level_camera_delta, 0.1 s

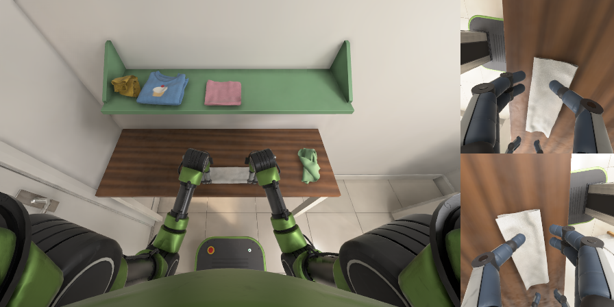R 100 755 340, -7 99 -10, -5 -11 -99, 37, tips 0 -28 145, 12 27 146, -12 27 147. L -107 756 340, 7 99 -11, -4 11 99, 38, tips 0 28 145, 12 -27 147, -12 -27 147. Base. Camera 1616, 0 85 52, 100 0 0

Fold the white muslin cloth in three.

R486503498500500500501t500499500i500500500m500500500 L514503497500500500501t500500500i500500500m500500500 B500500500
